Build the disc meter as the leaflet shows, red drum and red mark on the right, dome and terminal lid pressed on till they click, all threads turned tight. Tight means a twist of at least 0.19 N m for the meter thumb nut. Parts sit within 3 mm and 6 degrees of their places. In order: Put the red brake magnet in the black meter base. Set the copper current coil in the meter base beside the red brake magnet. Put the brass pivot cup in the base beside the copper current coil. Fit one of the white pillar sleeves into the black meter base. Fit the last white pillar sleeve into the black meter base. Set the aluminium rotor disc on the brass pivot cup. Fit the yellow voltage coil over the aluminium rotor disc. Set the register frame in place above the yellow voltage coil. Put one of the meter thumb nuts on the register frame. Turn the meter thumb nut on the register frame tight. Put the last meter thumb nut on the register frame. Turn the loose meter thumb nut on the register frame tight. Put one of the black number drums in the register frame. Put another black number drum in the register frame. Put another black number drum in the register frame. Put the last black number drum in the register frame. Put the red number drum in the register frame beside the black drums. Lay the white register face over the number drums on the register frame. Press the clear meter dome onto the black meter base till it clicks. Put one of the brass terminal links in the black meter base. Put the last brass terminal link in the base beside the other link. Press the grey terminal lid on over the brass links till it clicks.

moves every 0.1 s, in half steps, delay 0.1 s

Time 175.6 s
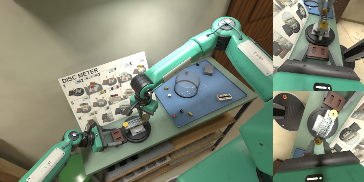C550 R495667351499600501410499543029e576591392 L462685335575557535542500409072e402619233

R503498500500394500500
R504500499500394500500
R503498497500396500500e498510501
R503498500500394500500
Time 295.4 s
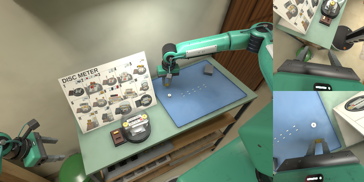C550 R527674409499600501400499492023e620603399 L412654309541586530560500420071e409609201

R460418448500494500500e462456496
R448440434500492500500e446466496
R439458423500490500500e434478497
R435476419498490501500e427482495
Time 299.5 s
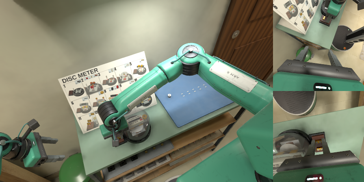C550 R462683332499600499408499460023e543605374 L412654309541586530560500420071e409609201

R503498497500500500506
R503498500500500500500
hold
R503488500
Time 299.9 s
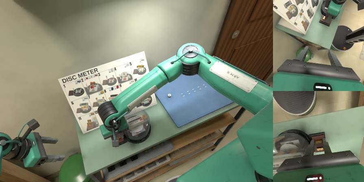C550 R463683332499600500408499460029e543605374 L412654309541586530560500420071e409609201

R502466499
R502438499
R504410499
R504392502
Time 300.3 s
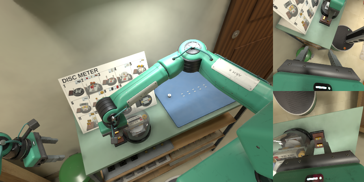C550 R462674332499600500408499460029e544601374 L412654309541586530560500420071e409609201

R504386502500502500500
R520408514500510500540
R550446536500524500540
R573484556500534500540
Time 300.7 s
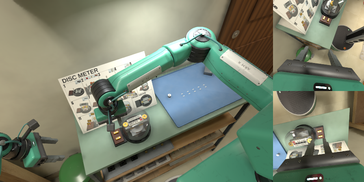C550 R465653334499600500406499465041e548589375 L412654309541586530560500420071e409609201

R581504565500538500538
R581512565499538498500e575492544
R579514561499538498500
R579512561500538500500
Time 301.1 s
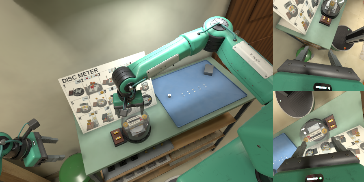C550 R482654348499600500400499492090e564586385 L412654309541586530560500420071e409608201

R581512562502538499500
R581512562502538499500
R579514561500538500500
R578514562500538500500
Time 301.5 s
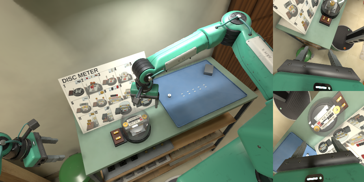C550 R498657361499600500402499521090e583586393 L412654309541586530560500420071e409608201

R578512562499536498500e583502516
R579512561499536498500
R581512562500538500500
R581514562500538500500
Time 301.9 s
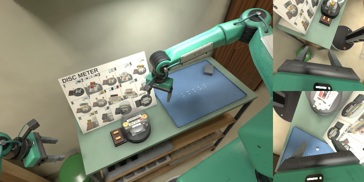C550 R515660375499600500412499547090e602587397 L412654309541586530560500420071e409609201

R578512562500538500500
R578514562502538499500e580508497
R578514562502538499500e576504493
R579512561500538500500
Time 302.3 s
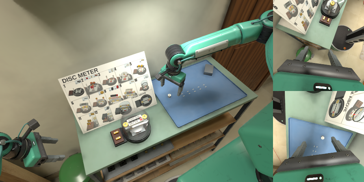C550 R531664389499600500428499570090e621590397 L412654309541586530560500420071e409609201

R581512562500538500500
R579512561500538500500
R578514562502538499500
R578514562502538499500e561510482
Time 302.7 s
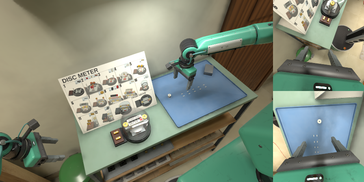C550 R548666402498600500451499587090e638592394 L412654309541586530560500420071e409609201

R578514562500538500500
R579512564500538500500
R578512562500536500500
R578512562502538499500
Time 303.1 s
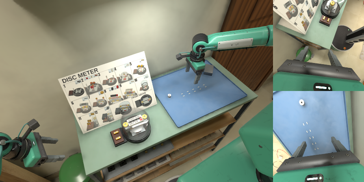C550 R565670416499600500478499597090e652596390 L412654309541586530560500420071e409609201

R578514562502538499500e535508483
R578514562500538500500
R578512562500538500500
R578512562502538499500
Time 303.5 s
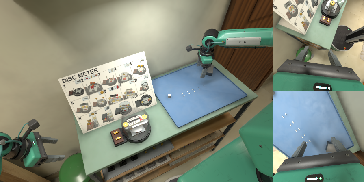C550 R581673430499600500506500600090e661598386 L412654309541586530560500420071e409609201

R577514561502536499500
R569512554502532499500
R554508543501526502500
R532504525501516502500e502498499
